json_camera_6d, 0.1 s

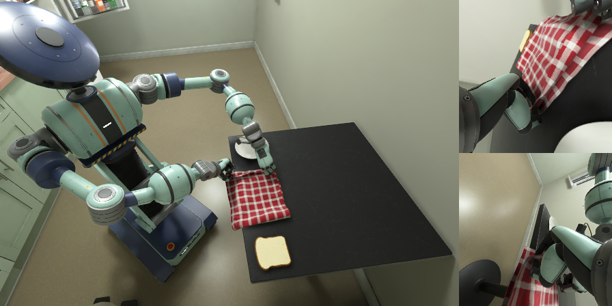R 11 107 997, 57 60 56, 13 -74 65, 0, tips 17 37 106, 19 50 108, 6 45 63, -10 43 56. L 188 81 1012, 50 54 68, -11 -74 67, 0, tips 17 -37 106, 20 -52 108, 7 -44 66, -10 -42 59. Camera 826, -5 -66 -75
{"right": {"position": [0.011, 0.107, 0.997], "rotation": [-0.808, 0.300, 0.507, 0.135, -0.744, 0.655], "gripper": 0.000, "thumb": [0.017, 0.037, 0.106], "index": [0.019, 0.050, 0.108], "middle": [0.006, 0.045, 0.063], "ring": [-0.010, 0.043, 0.056]}, "left": {"position": [0.188, 0.081, 1.012], "rotation": [-0.857, 0.413, 0.309, -0.114, -0.736, 0.667], "gripper": 0.000, "thumb": [0.017, -0.037, 0.106], "index": [0.020, -0.052, 0.108], "middle": [0.007, -0.044, 0.066], "ring": [-0.010, -0.042, 0.059]}}

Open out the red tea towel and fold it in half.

{"right": {"position": [0.011, 0.107, 0.997], "rotation": [-0.808, 0.300, 0.507, 0.135, -0.744, 0.655], "gripper": 0.007, "thumb": [0.017, 0.028, 0.107], "index": [0.017, 0.066, 0.108], "middle": [0.006, 0.044, 0.069], "ring": [-0.010, 0.042, 0.061]}, "left": {"position": [0.188, 0.081, 1.012], "rotation": [-0.857, 0.413, 0.309, -0.114, -0.736, 0.667], "gripper": 0.009, "thumb": [0.017, -0.027, 0.107], "index": [0.018, -0.067, 0.108], "middle": [0.006, -0.043, 0.073], "ring": [-0.010, -0.041, 0.065]}}
